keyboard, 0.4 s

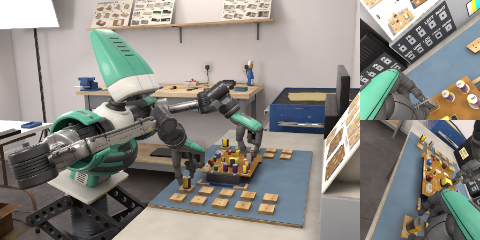R 5 382 1030, 1 100 3, 60 -3 80, 23, tips 15 20 125, 15 73 125, 7 43 74, -10 40 66, -22 39 59. L 213 352 1145, 3 100 -1, -94 3 34, 3, tips 15 -33 124, 17 -57 126, 7 -45 63, -10 -42 56, -22 -42 51. Base. Camera 1282, -1 20 98, 100 3 0

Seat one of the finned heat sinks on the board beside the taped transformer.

L> f7 q2 l1 x3
